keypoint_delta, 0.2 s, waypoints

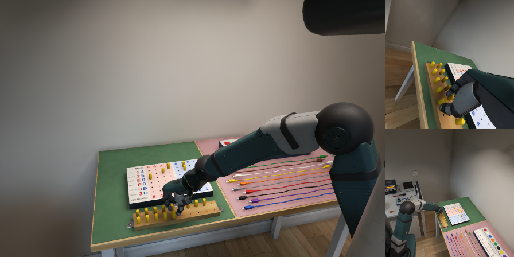R -44 639 667, 0 100 0, -80 0 61, 10, tips 14 29 125, 15 65 125, 6 43 74. Camera 692, 1 45 89, 100 -3 0

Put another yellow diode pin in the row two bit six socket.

R500505500503501497496501504t500500500i500501501m500501500
